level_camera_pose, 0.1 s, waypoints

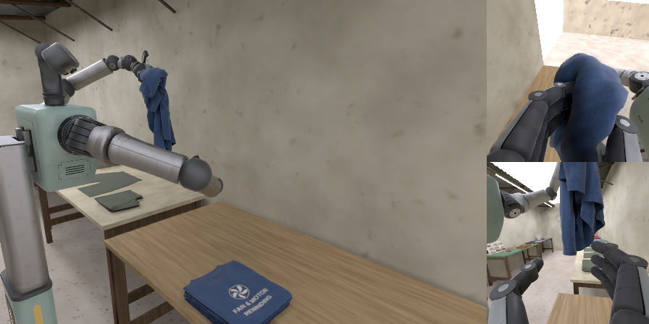R -309 359 1314, -82 -17 54, 55 0 83, 76, tips 0 -49 145, 23 45 146, 0 45 146, -23 45 146. L -402 -26 1440, 71 35 -62, -66 0 -75, 11, tips 0 31 144, 23 5 144, 0 2 145, -23 6 143. Base. Camera 804, 0 24 97, 100 -1 0
R423590578418483554555500583076t500500500i500500500m500500500r500500500 L399493610571535438434500425011t500500500i500500500m500500500r500500500 B500500500

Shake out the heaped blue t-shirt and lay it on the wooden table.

R415588584419483555556500583072t500500501i500499500m500499500r500499500 L399493610571534439435500424000t500469489i500512493m500515492r500510494
